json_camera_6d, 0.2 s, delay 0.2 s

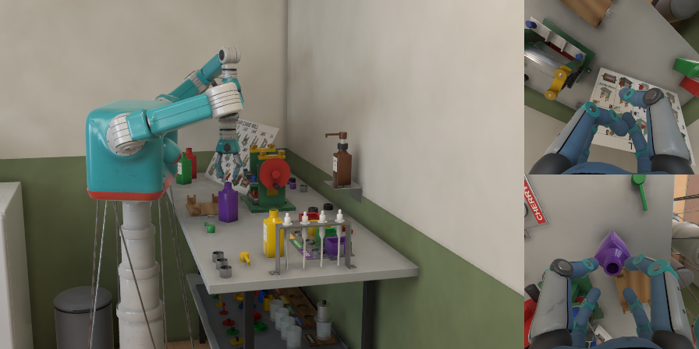R -117 -2 2340, 0 98 21, -72 -14 68, 48, tips 0 -30 123, 30 0 123, 0 31 123, -31 0 123. L -126 -255 2661, -1 98 21, -100 1 -6, 33, tips 0 22 123, -15 0 95, 0 -24 123, -29 0 123. Base. Camera 646, 0 -98 -21
{"right": {"position": [-0.117, -0.002, 2.340], "rotation": [-0.698, 0.147, -0.700, -0.716, -0.144, 0.683], "gripper": 0.048, "thumb": [0.000, -0.030, 0.123], "index": [0.030, 0.000, 0.123], "middle": [0.000, 0.031, 0.123], "ring": [-0.031, 0.000, 0.123]}, "left": {"position": [-0.126, -0.255, 2.661], "rotation": [0.062, 0.209, -0.976, -0.998, 0.008, -0.062], "gripper": 0.033, "thumb": [0.000, 0.022, 0.123], "index": [-0.015, 0.000, 0.095], "middle": [0.000, -0.024, 0.123], "ring": [-0.029, 0.000, 0.123]}, "base": [0.000, 0.000, 0.000]}

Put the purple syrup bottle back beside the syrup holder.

{"right": {"position": [-0.116, 0.027, 2.348], "rotation": [-0.729, 0.139, -0.670, -0.685, -0.150, 0.713], "gripper": 0.048, "thumb": [0.000, -0.030, 0.123], "index": [0.030, 0.000, 0.123], "middle": [0.000, 0.031, 0.123], "ring": [-0.031, 0.000, 0.123]}, "left": {"position": [-0.126, -0.255, 2.661], "rotation": [0.062, 0.209, -0.976, -0.998, 0.007, -0.062], "gripper": 0.032, "thumb": [0.000, 0.022, 0.123], "index": [-0.015, 0.000, 0.095], "middle": [0.000, -0.025, 0.123], "ring": [-0.028, 0.000, 0.123]}, "base": [0.000, 0.000, 0.000]}
